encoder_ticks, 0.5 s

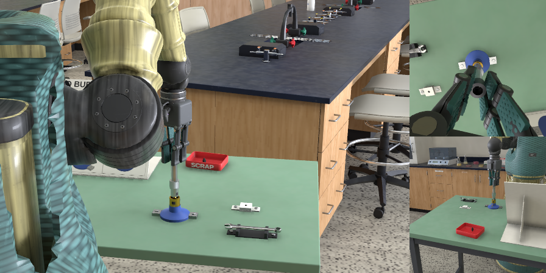R joints 144 -1 -9 123 -164 23 -164, 606 -290 1030, 0 0 -100, 61 79 0, 18. Torso joints 741. Camera -848 -328 1575, 95 -3 -32, -3 -100 0
3692,2039,1945,3449,179,2305,181,18,741

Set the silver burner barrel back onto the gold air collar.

3688,2040,1946,3449,179,2301,181,0,741
